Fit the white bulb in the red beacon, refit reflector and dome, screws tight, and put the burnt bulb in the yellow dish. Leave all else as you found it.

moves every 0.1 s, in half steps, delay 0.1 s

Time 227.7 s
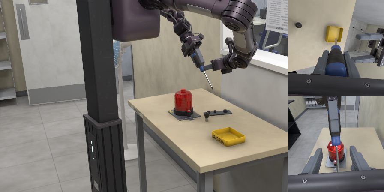C519 R573610659455534582588500548055e575540543 L565611673533574442537433436029e486532758

hold
R493502508500498500500
R489506517
R484512529
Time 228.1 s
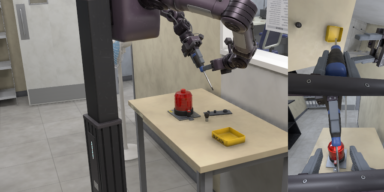C519 R572611660454534582587500549055e576541545 L565611673533574442537433436029e487532758

R479514537500500500500e518516531
R475514540
R477514538500500500500
R482510529
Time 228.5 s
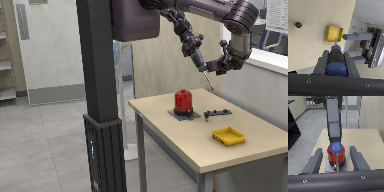C519 R568614669454534582587500549055e579545551 L565611673533574442537433436029e487532758

R487506517
R491504507
R496500502
hold
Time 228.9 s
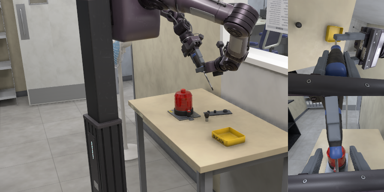C519 R566616671454534582587500549055e579546553 L565611673533574442537433436029e487532758

R498498500500500500460
R498498500500500500460
R498498500500500500460
hold
R498498500500500500460
R496500500500500500467
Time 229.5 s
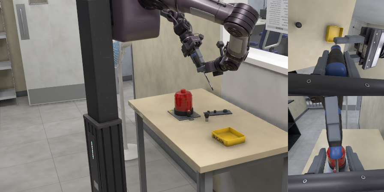C519 R566615671454534582587500549033e579546553 L565611673533574442537433436029e487532758

hold
hold
R498498500
hold
hold
L498498500500500500526
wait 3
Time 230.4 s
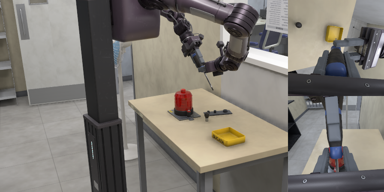C519 R566615671453534582587500549027e579546553 L565611673533574442537433436029e487532758

hold
hold
hold
hold
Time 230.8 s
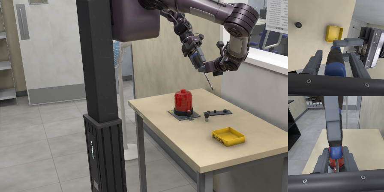C519 R566616671454534582587500549027e579546553 L565611673533574442537433436055e487532758

R500504496 L494494504
R503512488 L491486509
R510528479496504502500 L486472521
R519548465486510503500 L479456535
R521560461473518506500 L475452544504500498500
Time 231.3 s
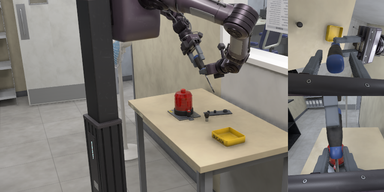C519 R568620668455536582588503547027e578547551 L563606677533574442537433436055e481529760

R520564467461530509500 L474464552508500495500e455468513
R520562473455538509500 L479488569517500493500
R518556479455542509500 L481516587527500490500
R515554483459546509500 L485538597531502488500
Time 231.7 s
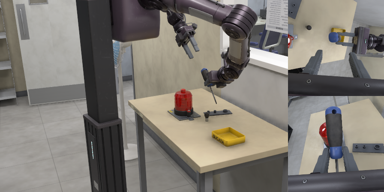C519 R573635661471557577596519522027e577547549 L559601691537578449534438429055e469524762

R513552485461548507500 L487550597533502490500
R513552485463550507500 L489556595533500490500
R513550487465550505500 L489558593533500490500
R511552487468552502500 L489560593535502493500e488502501
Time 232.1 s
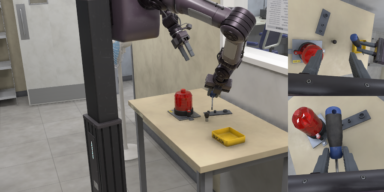C519 R577645658491575566595526484027e576550550 L557611710542584467529453417055e464525762

R511550489472556500500 L489560591533502494500
R511552487474558498500 L491560590531500494500
R511552489476556494500e500542548 L489560589531500494500
R509556489479556492500 L489558589530502496500
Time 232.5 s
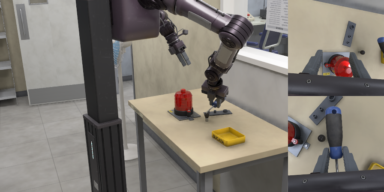C519 R580659655517588544576517437027e576559560 L555626733547588490526475407055e460527762

R509560489481556491500 L489558589528502498500
R507556490485550489500 L490554583524500498500
R503550492491538491500 L490548577520500498500
R502542494494524494500 L491534562516500497500
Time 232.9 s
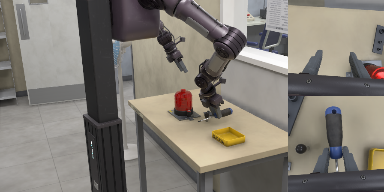C519 R581670654534591523549504413027e573568568 L553638751548588505525492403055e461530762

R502534496 L493520540510500499500
R498528496 L495510520
R500522496 L498502506502500500500
R500514498502500500528 L500498498
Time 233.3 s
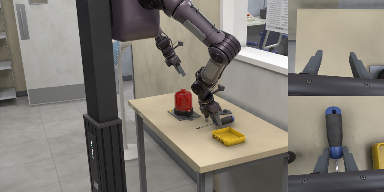C519 R582679653539591516539500408027e571573574 L551644761549586512525500403055e462532762

R500506500
R498500498
hold
hold
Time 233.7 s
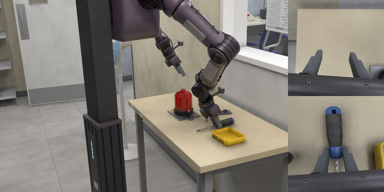C519 R582681653539590517539501408035e570574575 L552644761549586513525500403055e462532762

hold
hold
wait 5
R500500496 L500498496
hold
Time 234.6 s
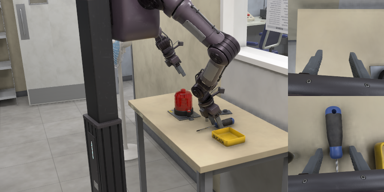C519 R582681653539590517539501408055e570574574 L552644761549586513525500403055e462532762

hold
R500498498
hold
R500496498
R500486498
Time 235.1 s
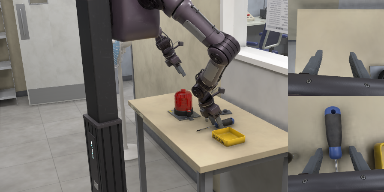C519 R582680653539590517539501408055e571574574 L552644761549586513525500403055e462532762

R498472498500498500497
R496450500500496500500
R494432502502490498500
R487430507504480496500
